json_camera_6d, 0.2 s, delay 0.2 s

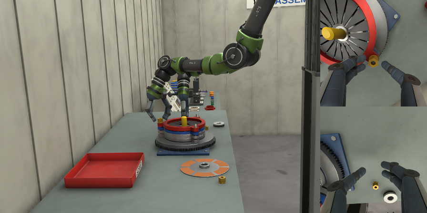R 125 48 1904, 6 98 20, 13 -21 97, 34, tips 0 -26 146, 12 25 146, -12 26 146. L -2 48 1673, 12 97 23, -92 20 -34, 35, tips 0 27 145, 12 -25 147, -12 -25 146. Base. Camera 519, -6 -98 -20
{"right": {"position": [0.125, 0.048, 1.904], "rotation": [-0.990, 0.031, 0.138, 0.129, -0.208, 0.970], "gripper": 0.034, "thumb": [0.000, -0.026, 0.146], "index": [0.012, 0.025, 0.146], "middle": [-0.012, 0.026, 0.146]}, "left": {"position": [-0.002, 0.048, 1.673], "rotation": [0.376, 0.171, -0.911, -0.919, 0.196, -0.342], "gripper": 0.035, "thumb": [0.000, 0.027, 0.145], "index": [0.012, -0.025, 0.147], "middle": [-0.012, -0.025, 0.146]}, "base": [0.000, 0.000, 0.000]}

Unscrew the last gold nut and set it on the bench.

{"right": {"position": [0.125, 0.048, 1.905], "rotation": [-0.989, 0.027, 0.143, 0.134, -0.208, 0.969], "gripper": 0.034, "thumb": [0.000, -0.027, 0.146], "index": [0.012, 0.025, 0.146], "middle": [-0.012, 0.025, 0.146]}, "left": {"position": [-0.003, 0.052, 1.673], "rotation": [0.377, 0.168, -0.911, -0.918, 0.196, -0.343], "gripper": 0.035, "thumb": [0.000, 0.027, 0.145], "index": [0.012, -0.025, 0.147], "middle": [-0.012, -0.025, 0.146]}, "base": [0.000, 0.000, 0.000]}
